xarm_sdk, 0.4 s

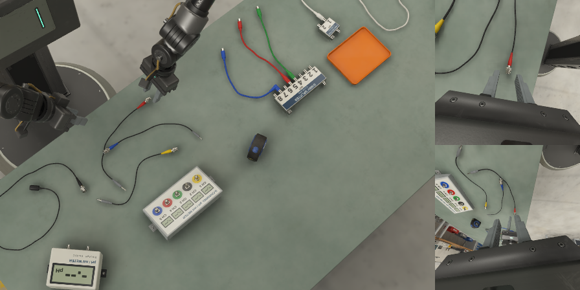R 370 26 198, 15 51 -85, -94 -19 -28, 30. L 360 257 37, 3 -32 -95, -100 -9 0, 34. Camera 1001 -91 1748, -22 23 -95, 57 82 6
right.set_servo_cartesian([370.3, 26.0, 197.9, -161.8, 26.7, -70.2])
right.set_gripper_position(230)
left.set_servo_cartesian([360.1, 256.5, 37.4, 179.9, -18.9, -84.8])
left.set_gripper_position(264)

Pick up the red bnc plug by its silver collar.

right.set_servo_cartesian([370.1, 26.0, 197.9, -161.8, 26.7, -70.1])
left.set_servo_cartesian([359.9, 249.6, 17.4, 180.1, -19.0, -84.7])
